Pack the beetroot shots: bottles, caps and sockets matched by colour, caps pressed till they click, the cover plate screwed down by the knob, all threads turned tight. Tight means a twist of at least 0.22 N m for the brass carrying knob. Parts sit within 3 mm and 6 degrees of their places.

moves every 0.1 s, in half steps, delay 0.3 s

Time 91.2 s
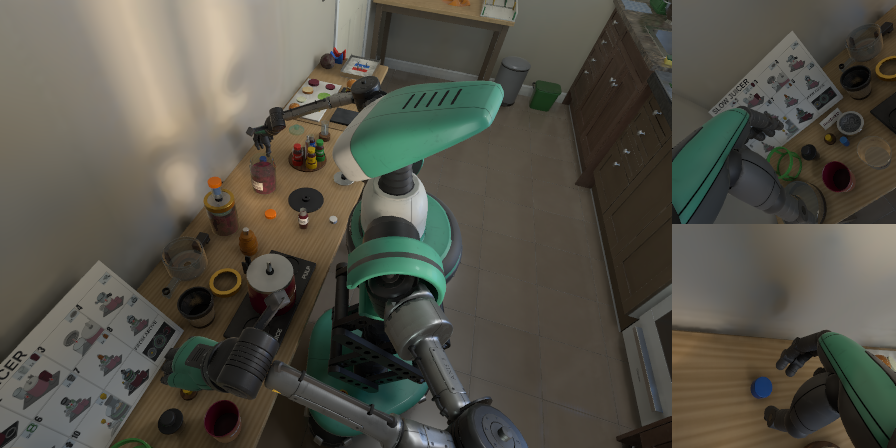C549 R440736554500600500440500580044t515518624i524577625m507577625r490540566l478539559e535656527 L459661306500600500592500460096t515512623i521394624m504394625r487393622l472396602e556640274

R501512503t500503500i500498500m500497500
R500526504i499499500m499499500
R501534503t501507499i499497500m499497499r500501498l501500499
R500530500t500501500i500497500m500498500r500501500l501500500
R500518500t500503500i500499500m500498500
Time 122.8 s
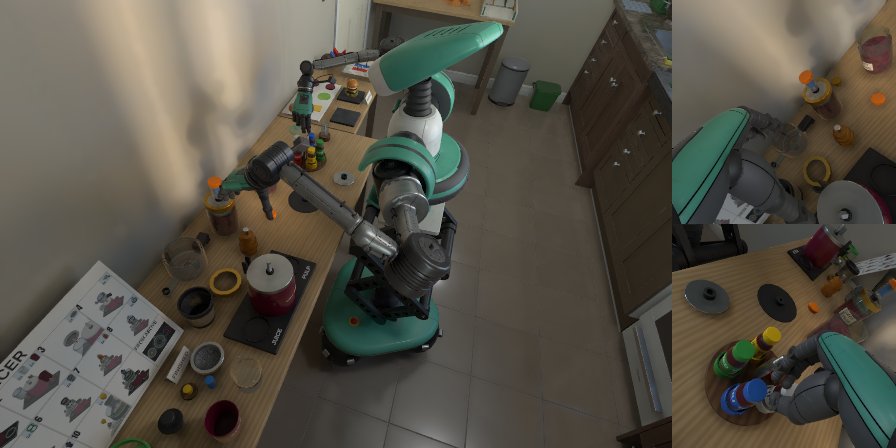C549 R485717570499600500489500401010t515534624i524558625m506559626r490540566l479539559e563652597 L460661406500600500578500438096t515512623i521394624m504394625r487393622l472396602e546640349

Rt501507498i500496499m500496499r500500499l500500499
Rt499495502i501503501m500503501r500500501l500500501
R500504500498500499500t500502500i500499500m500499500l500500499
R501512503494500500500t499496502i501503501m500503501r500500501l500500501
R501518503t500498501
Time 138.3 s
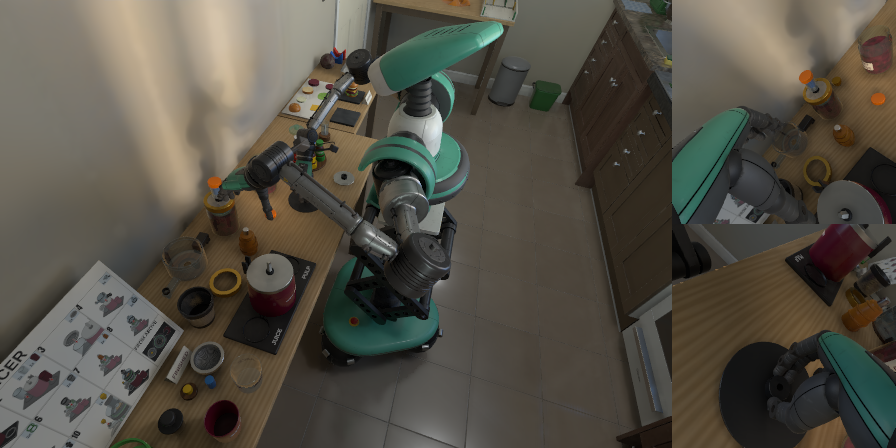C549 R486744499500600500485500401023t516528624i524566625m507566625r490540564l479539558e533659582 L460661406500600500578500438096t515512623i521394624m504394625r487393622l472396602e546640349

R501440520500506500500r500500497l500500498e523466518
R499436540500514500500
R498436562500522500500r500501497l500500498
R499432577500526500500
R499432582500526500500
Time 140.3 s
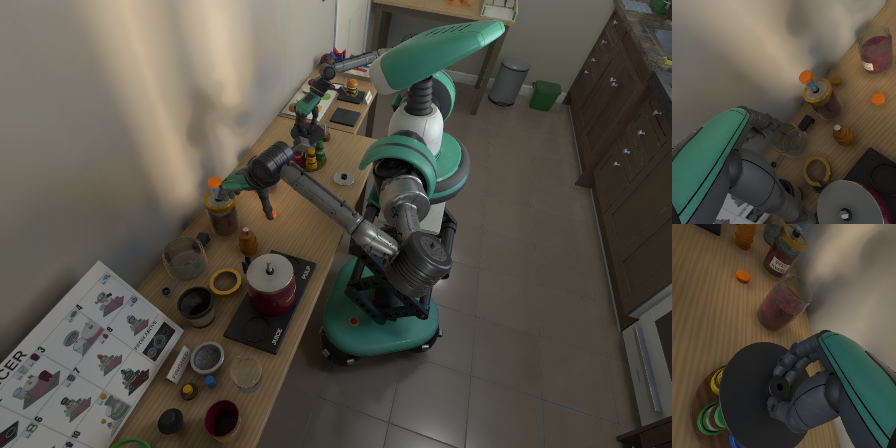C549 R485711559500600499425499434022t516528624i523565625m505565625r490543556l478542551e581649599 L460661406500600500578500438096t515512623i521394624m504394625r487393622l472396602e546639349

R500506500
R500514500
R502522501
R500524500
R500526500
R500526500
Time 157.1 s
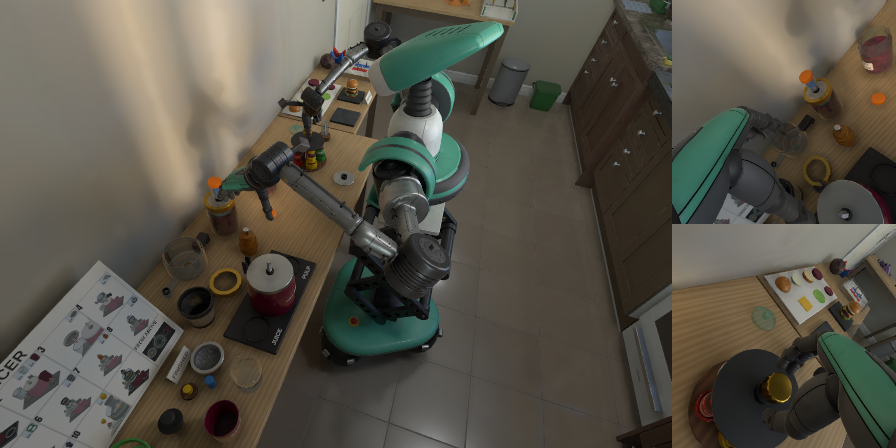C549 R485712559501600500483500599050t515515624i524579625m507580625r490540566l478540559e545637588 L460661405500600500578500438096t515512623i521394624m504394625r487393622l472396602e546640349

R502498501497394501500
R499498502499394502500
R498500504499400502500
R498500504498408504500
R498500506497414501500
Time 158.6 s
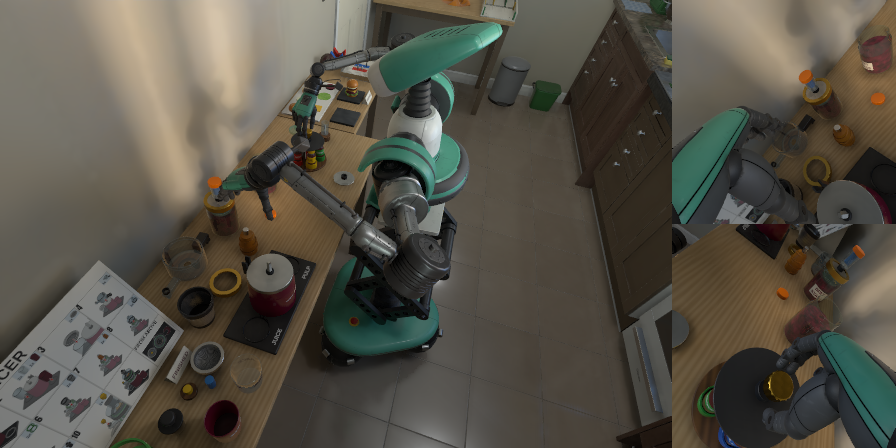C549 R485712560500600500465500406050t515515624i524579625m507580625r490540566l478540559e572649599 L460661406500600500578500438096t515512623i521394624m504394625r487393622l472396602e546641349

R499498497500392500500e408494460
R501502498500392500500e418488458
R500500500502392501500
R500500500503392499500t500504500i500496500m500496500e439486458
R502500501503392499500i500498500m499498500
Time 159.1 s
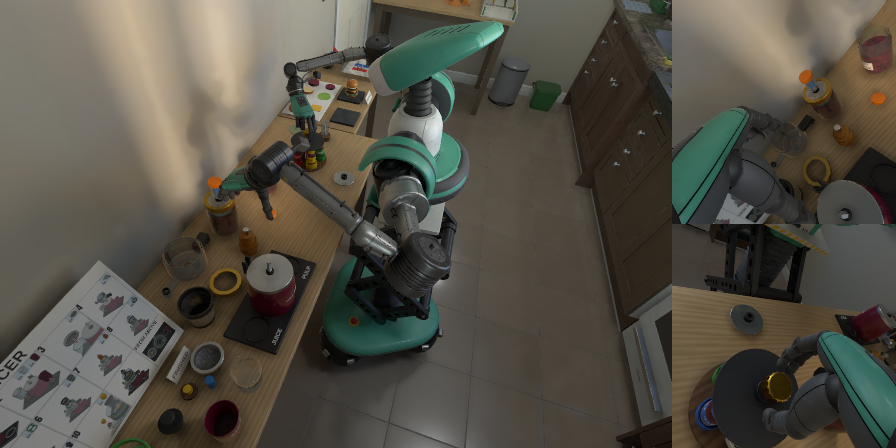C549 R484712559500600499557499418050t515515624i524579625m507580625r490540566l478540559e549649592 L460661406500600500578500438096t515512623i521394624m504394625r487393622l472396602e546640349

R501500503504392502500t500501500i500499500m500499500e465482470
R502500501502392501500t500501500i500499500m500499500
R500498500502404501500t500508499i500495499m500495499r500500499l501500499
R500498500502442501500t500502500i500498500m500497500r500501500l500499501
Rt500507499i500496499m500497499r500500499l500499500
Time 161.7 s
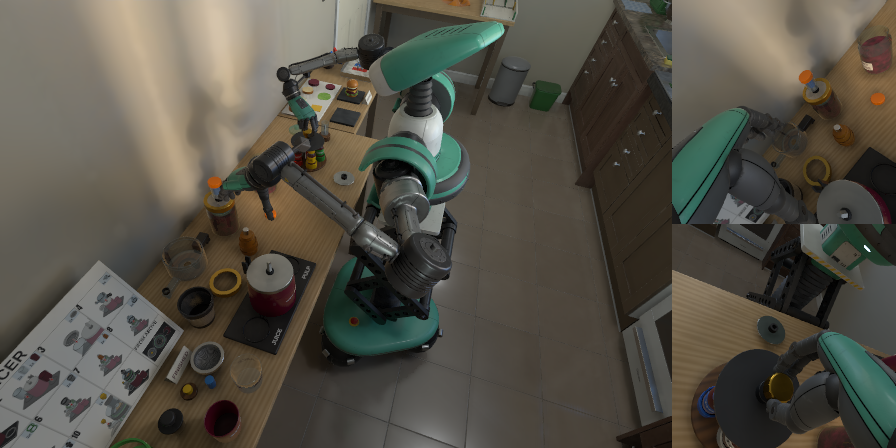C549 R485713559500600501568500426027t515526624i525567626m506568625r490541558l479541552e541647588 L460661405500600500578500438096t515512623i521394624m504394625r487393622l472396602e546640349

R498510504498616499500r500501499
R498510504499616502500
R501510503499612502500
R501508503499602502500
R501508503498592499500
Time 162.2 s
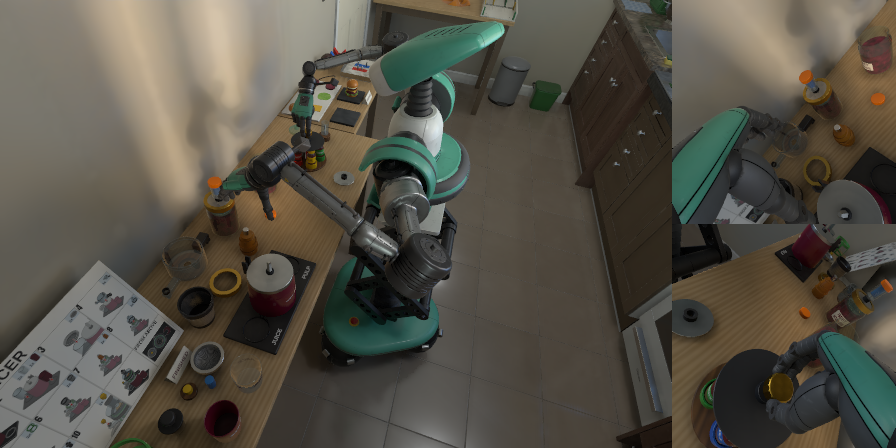C549 R485713559501600501473501404027t516525624i525567626m506568625r490542556l478542551e564647597 L460661405500600500578500438096t515512623i521394624m504394625r487393622l472396602e546640349

R501510503498586499500
R502510501500584500500
R502508501500584500500
R502508501501586498500
R502510501501590498500
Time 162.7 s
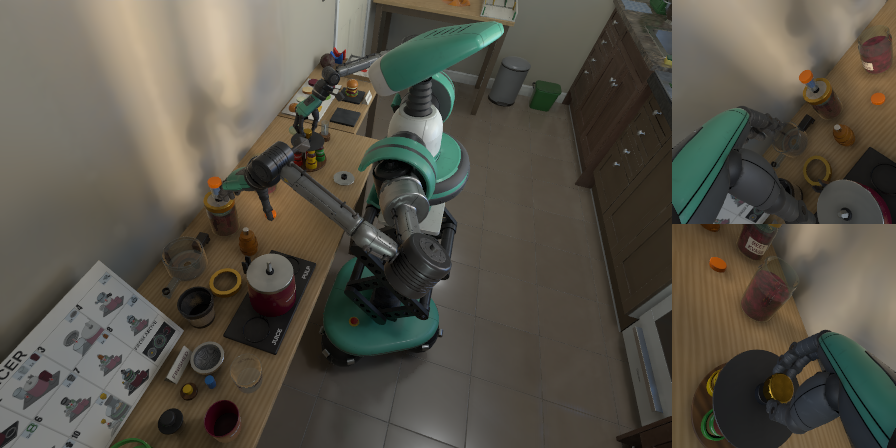C549 R485713559500600500410500457027t515525624i525567626m506567625r490542556l478542551e583650599 L460661405500600500578500438096t515512623i521394624m504394625r487393622l472396602e546640349

R503510499501598498500
R504510500501606498500t504520495m500490497r500501499
R504510502501612498500e397480488
R504510502501614498500
R503510499502616496500
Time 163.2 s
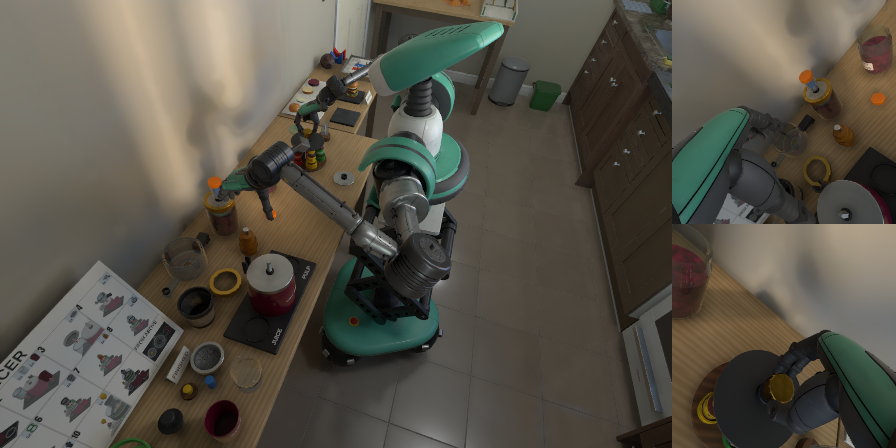C549 R485713559500600500411500545027t514526624i525567626m506568625r490542556l478542551e575649599 L460661405500600500578500438096t515512623i521394624m504394625r487393622l472396602e546640349

R503510499502616496500e387500460
R503510499502614496500e398506454
R503510499502614496500e413498454
R503512499502616496500e422476448
R501510498502606496500e440456452
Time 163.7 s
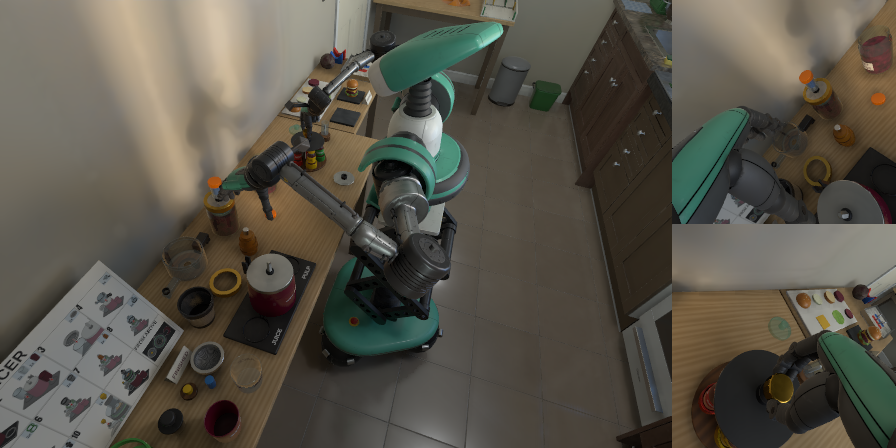C549 R485713559499600499480500598027t515525624i525567626m507568625r490543556l478542551e552646593 L460661405500600500578500438096t515512623i521394624m504394625r487393622l472396602e546640349

R501510498501566498500e465470468
hold
Rt504520494i497487496
R502510501
R502508501t502514497i498491498m500493498
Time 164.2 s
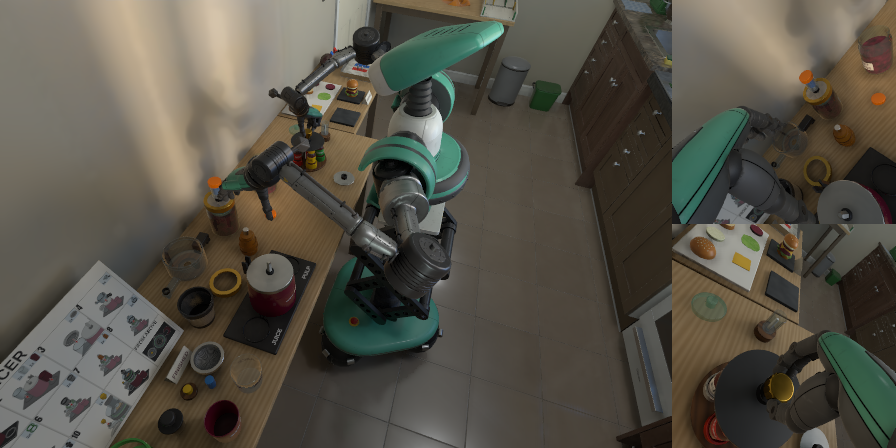C549 R484713559499600501556500583027t515526624i525567626m507568625r490543556l478542551e536640582 L460661405500600500578500438096t515512623i521394624m504394625r487393622l472396602e546640349

R501504498t500504499i500497499m500498499e499492497
R501498498t500499500i501501500m500501500e496488494
Rt500498500i500502500m500502500
Rt500498500i500502500m500502500
Rt500498500i500502500m500502500
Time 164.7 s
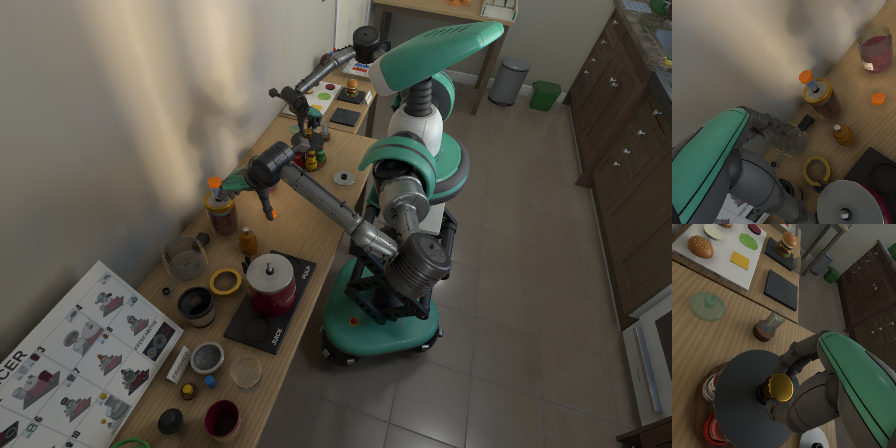C549 R485713558500600500556500583028t516525624i525568626m507569625r490543556l478542551e535639582 L460661405500600500578500438096t515512623i521394624m504394625r487393622l472396602e546640349

Rt500495500i500507500m500505500r500499502l500499501
Rt500496500i499506500r500498504l500499503
Ri499504500m500503500l501498506
Ri499500500r500499506
R502500501500492500500t500497500i499501500m500502500r500499505l500499503
R502500501498454499500t500495500i499504500m500504500r500500504l500500502
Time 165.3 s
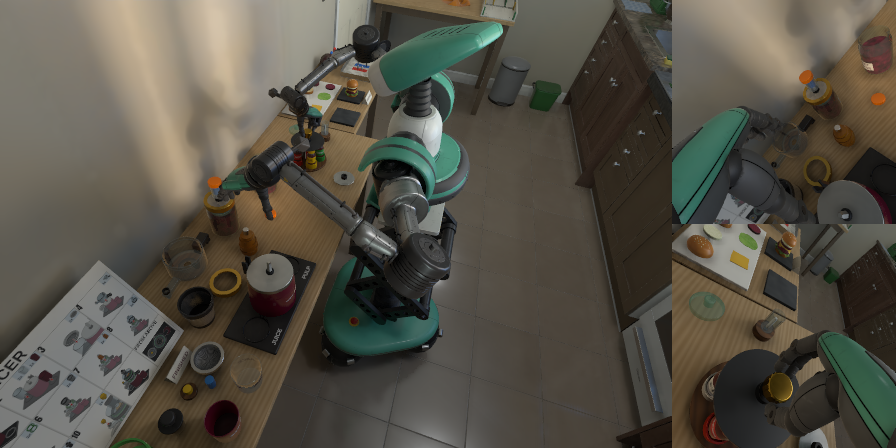C549 R485712558500600500556500583040t515520624i525575626m507574626r490542557l478541552e535638582 L460661405500600500578500438096t515512623i521394624m504394625r487393622l472396602e546640349

R502500501498414499500m500504500r500500502l500500502e535482521
R502498501500394500500r500500502
R504498502499392502500l500500502
R504500500499392502500r500500502e580494542
R503500499497392501500l501500501e594518545
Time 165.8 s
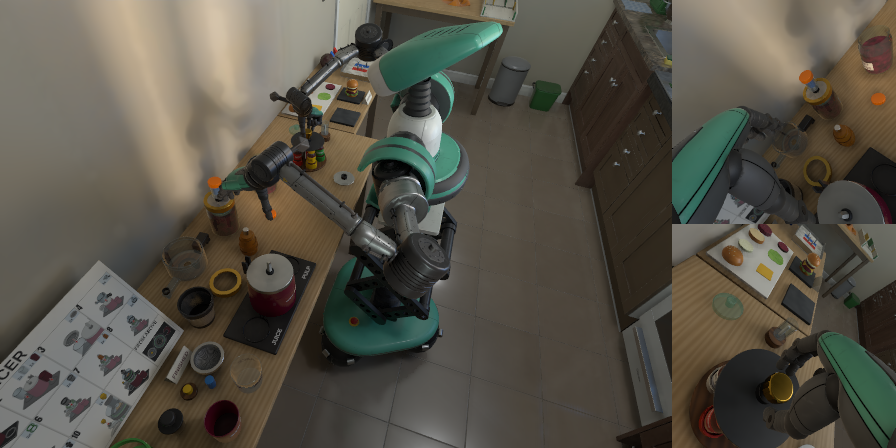C549 R485713559500600500528500596048t515515624i523579626m507578626r490541564l478539557e539637584 L460661405500600500578500438096t515512623i521394624m504394625r487393622l472396602e546640349

R501500498497392501500e611546550
R500500500499392502500
R501498503499392502500
R501498503499394502500e606548515
R499498502498400504500
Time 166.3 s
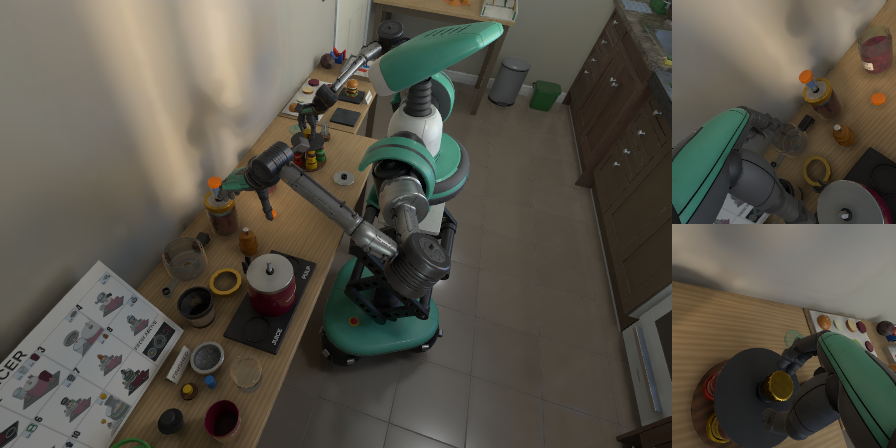C549 R485713558501600499437501577050t515514624i523579626m507579626r490541566l479539559e561639595 L460661405500600500578500438096t515512623i521394624m504394625r487393622l472396602e546640349

R498500504497406501500
R496498505497412501500
R496498505497416501500
R498500504497418501500
R497500503499416502500
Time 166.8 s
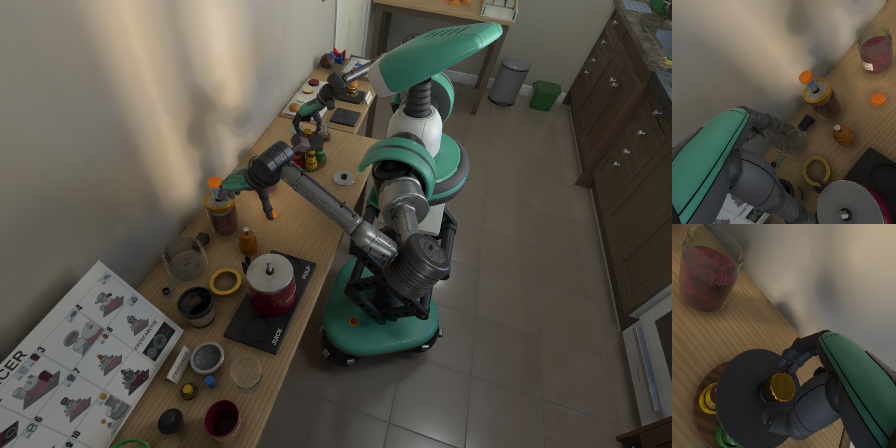C549 R485713559501600501401501488050t515514624i523579626m507579626r490541566l479539559e584649599 L460661406500600500578500438096t515512623i521394624m504394625r487393622l472396602e546641349

R497500503499410502500
R497500501500402500500
R498500499498396499500
R498500499498392499500
R498500499497392501500
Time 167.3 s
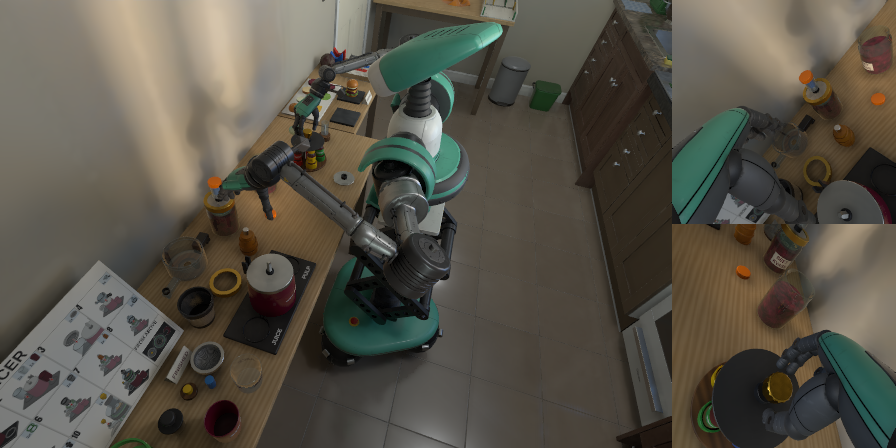C549 R485713559500600501431501428050t515514624i523579626m507579626r490541566l479539559e579649599 L460661406500600500578500438096t515512623i521394624m504394625r487393622l472396602e546641349

R499500497500392500500e402498470
R499500497500390500500
R499498497502390501500e411494459
R500502500502392501500e422486457
R500500500502392501500t500501501i500499500m500499500
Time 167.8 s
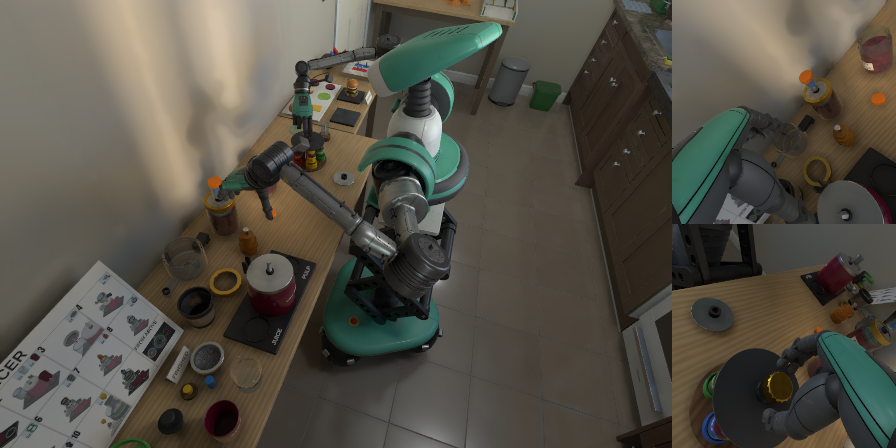C549 R484712559500600500528500404050t515514624i523579626m507579626r490541566l479539559e551649593 L460661406500600500578500438096t515512623i521394624m504394625r487393622l472396602e546640349

R502500501503390499500t500501500e442490461
R502500501503390499500t500507499i500497499m500496499r500500499l500500499
R501500503502392501500t500503500i500497500m500497500l500499500e466480471
R500498500502392501500t500504500m500497500l500499500
R502498501502418501500t500510499i500494500m500494499r500500498l500500499
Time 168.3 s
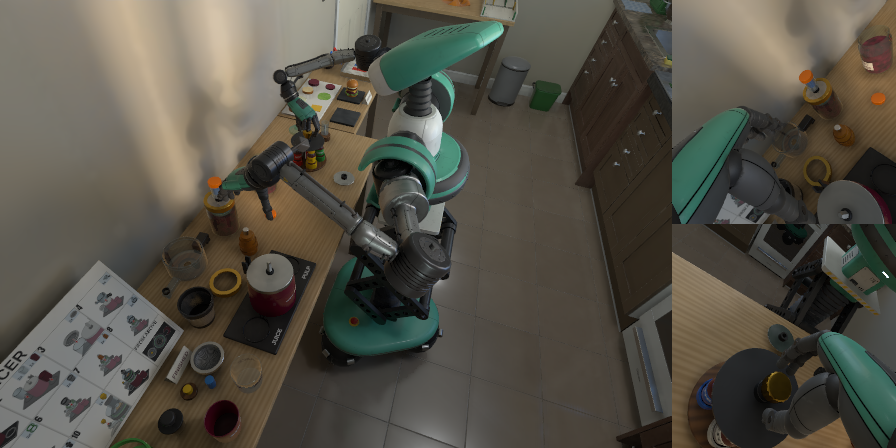C549 R484712558500600499591500460049t515515625i523579626m507579626r490541566l479539559e537647585 L460661405500600500578500438096t515512623i521394624m504394625r487393622l472396602e546640349

R502502501502460501500t500502500i500498500m500498500r500500501l500501500
R499500502502490501500t500498500m500501500r500500501
Rt500497501i500499500m500501501l500500501
Ri500495500m500495500
R500500500500500500500t500499500m500495500
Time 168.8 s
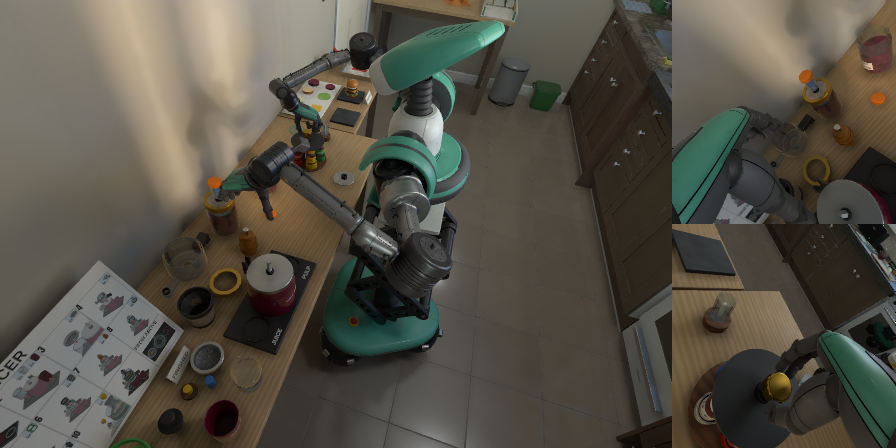C549 R485712558500600500594500533034t515524624i523573625m507572625r490541565l479539559e533644581 L460661405500600500578500438096t515512623i521394624m504394625r487393622l472396602e546639349

Ri500495500m500495500
Rt500501500i500499500m499500500
Rt500507499i500497499m500498499r500500499
Rt501515497i500494498m500495498r500500497l501500498
R500498500t501520495i499490497m500491497l501500497
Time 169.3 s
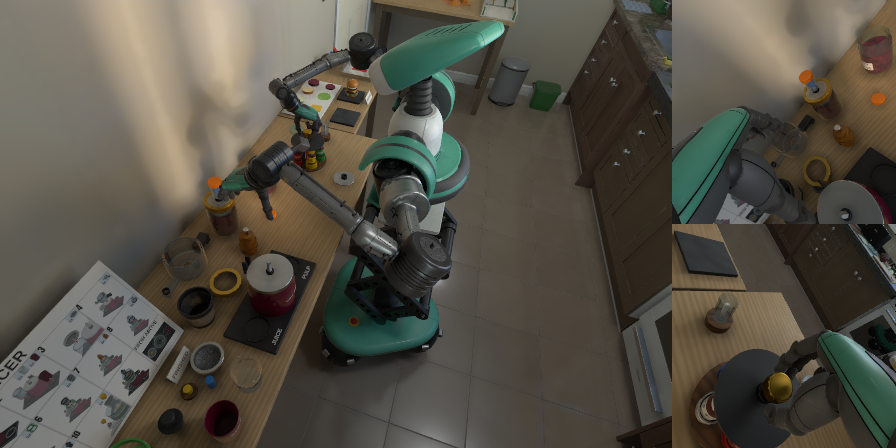C549 R485713558500600500594500534035t515520624i523570626m507570625r490540566l478539560e533644581 L460661405500600500578500438096t515512623i521394624m504394625r487393622l472396602e546639349

Rr500500497
R500502500500508500500t501517496i499489498m499491497r500500497l501500497
R500508500500522500500r500500497
R500510500500552500500m500491497r500500497l500500498
R500510500500586500500t502517495r500500497l500500498e509512510
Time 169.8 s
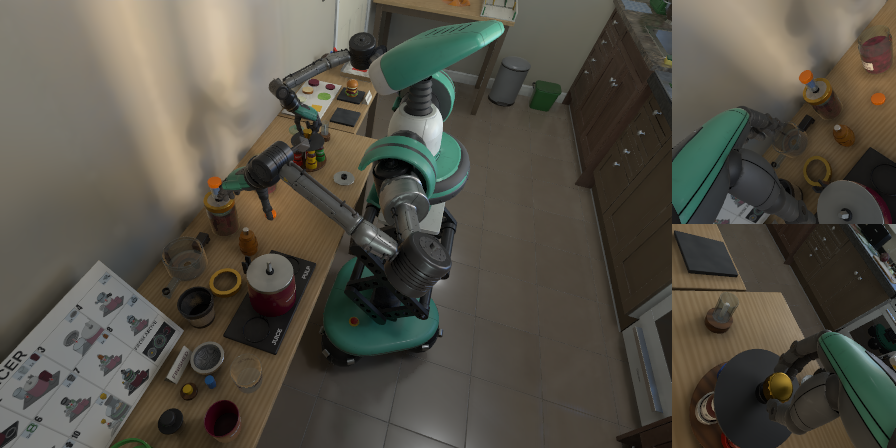C549 R484713558500600500594500534028t515526624i524569625m506568625r490540563l479539557e533644581 L460661406500600500578500438096t515512623i521394624m504394625r487393622l472396602e546639349

R500508500500606500500e520512519
R499508502500614500500t503518495r500501497l500501498e537514530
R499508502500616500500e548516537
R499508502500616500500e565510542
R499508502500616500500i497490497r499501499l500501499e577508545
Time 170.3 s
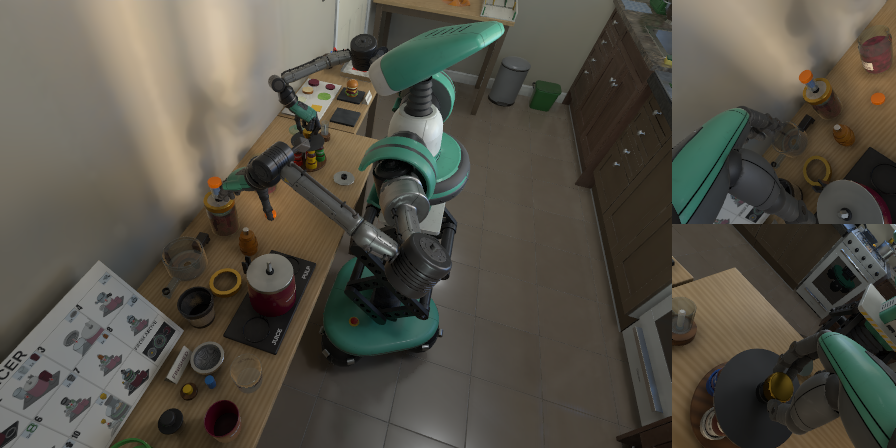C549 R485713558500600500598500480027t514526624i525568625m506568625r491540559l479539554e535646583 L460661405500600500578500438096t515512623i521394624m504394625r487393622l472396602e546640349

R499508502500616500500e592506544
R501508503499616502500e600504541
R501508503499616502500r500501499l500501499e605502534
R501508503498616499500e606502526
R501508503498616499500
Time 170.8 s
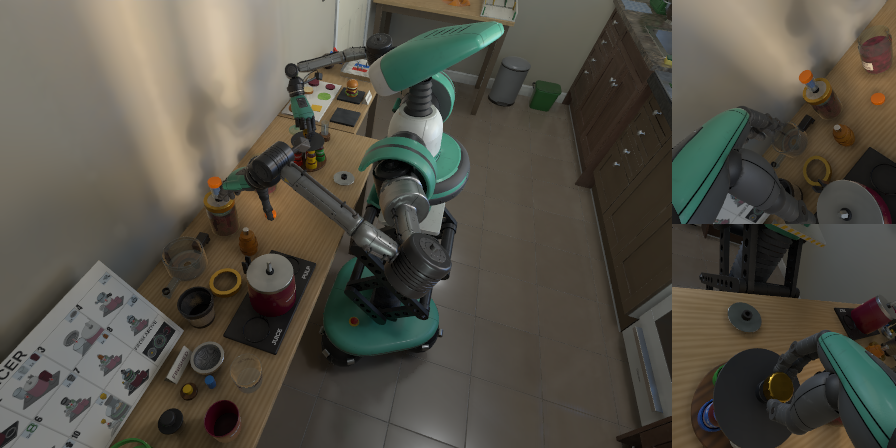C549 R485713559500600501525501403027t515526624i524568625m506568624r490542557l478541552e557648595 L460661405500600500578500438096t515512623i521394624m504394625r487393622l472396602e546640349

R502508501499608502500
R502508501499598502500
R503506499500590500500
R501506498498584499500
R503508499500584500500
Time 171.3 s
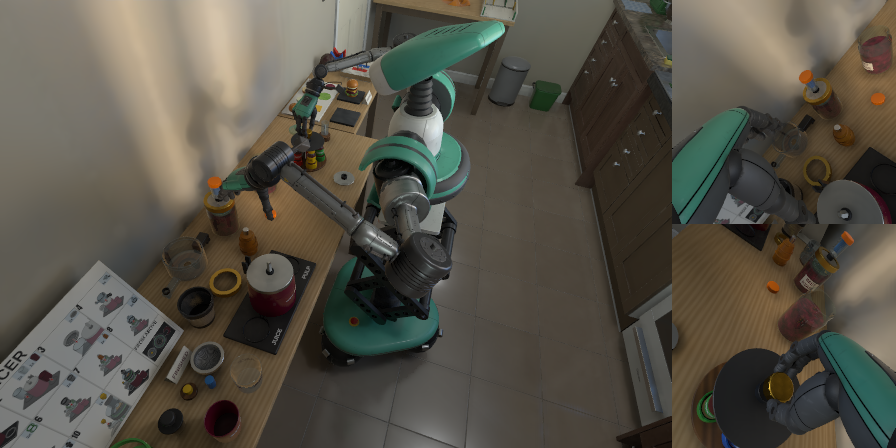C549 R485713559500600501433500426027t515526624i524568625m506568624r490542556l478542551e579649599 L460661405500600500578500438096t515512623i521394624m504394625r487393622l472396602e546640349

R503508497500586500500
R503508497501588498500e485510500
R503508497501594498500e459506500
R503508497501602498500e430498497
R503508499501610498500t505517496r500501500e402488490
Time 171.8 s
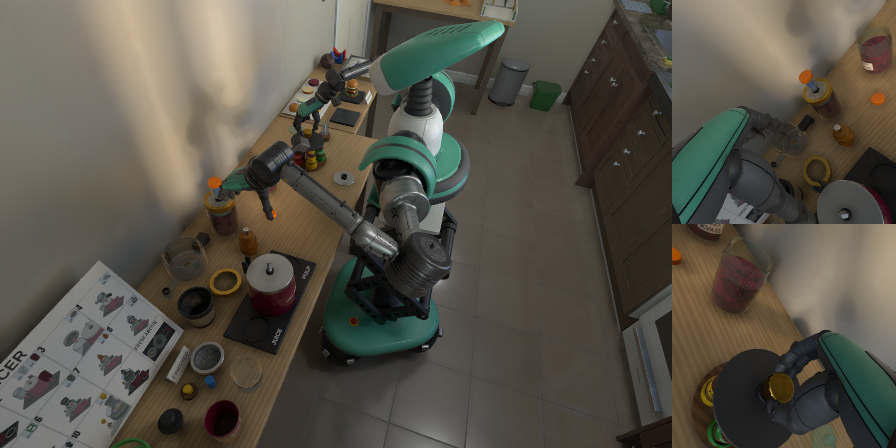C549 R485713559500600500401500486027t514526624i524568625m506568624r490542556l478542551e584650599 L460661405500600500578500438096t515512623i521394624m504394625r487393622l472396602e546640349

R503508499501614498500e383484480
R503508497501616498500e378486471
R501508498501616498500e382488462
R501508498502616496500e389498454
R501508498502616496500e405496452
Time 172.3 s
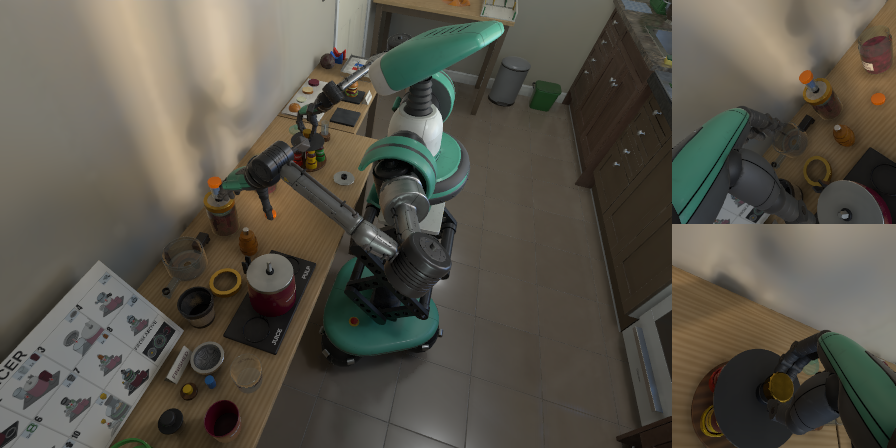C549 R485713559499600500428500570027t515526624i524568625m506568624r490543556l478542551e566649598 L460661405500600500578500438096t515512623i521394624m504394625r487393622l472396602e546640349

R501510498502616496500e417476449
R501510498502614496500e428452444
R501508498501584498500e452462459
R500508500501540498500e480484481
Rt501518495
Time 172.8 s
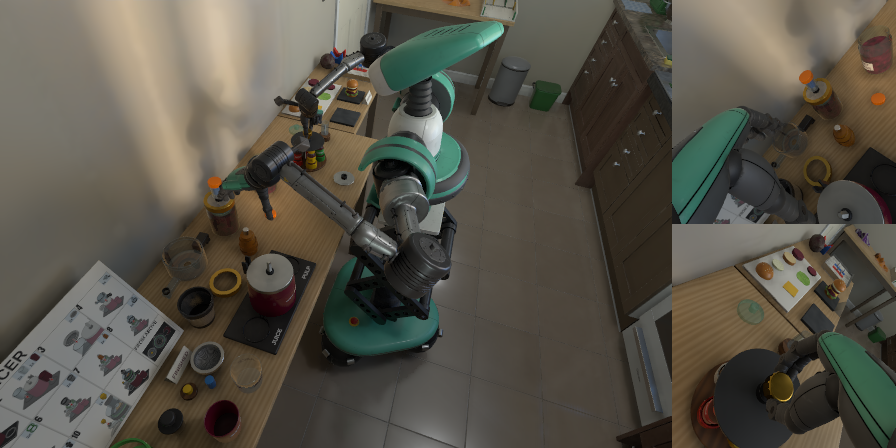C549 R485713559499600500522500597027t516526624i524568625m506568624r490543556l478542551e541645587 L460661405500600500578500438096t515512623i521394624m504394625r487393622l472396602e546640349

hold
Rt501516496i499490498m500493498
R500504500t501507498i499496499m500497499
R500498500t500499500i500501500m500501500
R500496500
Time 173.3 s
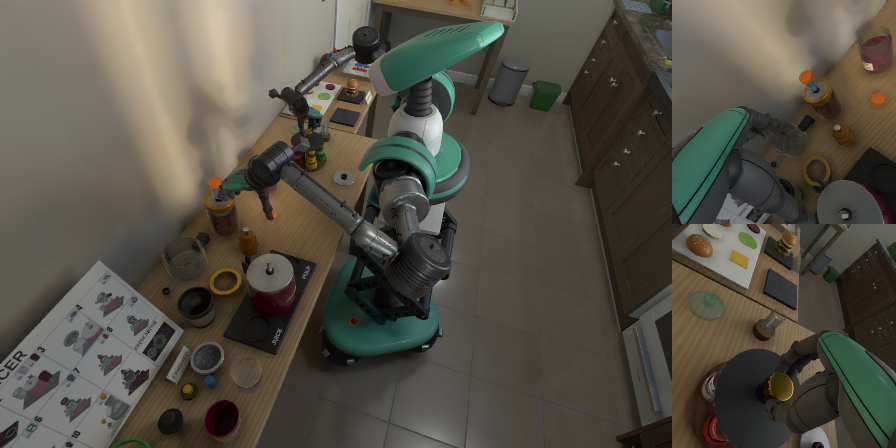C549 R485713558500600500556500583027t516526624i524569625m506568624r490543556l478542551e535639582 L460661405500600500578500438096t515512623i521394624m504394625r487393622l472396602e546640349

Rt500498500i500501500m500501500
Rt500498500i500502500m500502500
Rt500497500i500504500m500504500
hold
Rt500497500i500502500r500498503l500499503
